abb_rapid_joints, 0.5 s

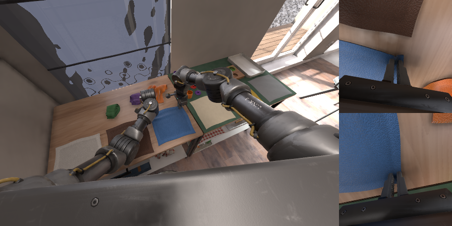R joints 73 -2 -116 34 -61 10 26, 620 -130 736, 0 0 -100, 96 28 0, 8. L joints 31 -12 -28 62 41 -96 95, 560 64 737, 1 0 -100, 96 28 1, 8. Torso joints 763. Base. Head -6 57. Camera 118 -7 1445, 54 -5 -84, -10 -99 0
T_ROB_R: MoveAbsJ [72.9,-1.7,-115.7,34.0,-61.4,9.9,26.1], vmax, fine, tool0;
T_ROB_R: g_MoveTo 8.5;
T_ROB_L: MoveAbsJ [30.7,-12.3,-27.7,62.3,40.8,-96.1,95.4], vmax, fine, tool0;
T_ROB_L: g_MoveTo 8.2;
Set_torso [762.8];
Set_base [0.0,0.0,0.0];
Set_head [-5.7,57.3];

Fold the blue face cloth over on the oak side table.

T_ROB_R: MoveAbsJ [73.3,-0.6,-114.7,36.6,-61.7,8.6,26.9], vmax, fine, tool0;
T_ROB_R: g_MoveTo 5.8;
T_ROB_L: MoveAbsJ [30.6,-12.0,-28.5,63.1,41.2,-97.0,95.6], vmax, fine, tool0;
T_ROB_L: g_MoveTo 5.3;
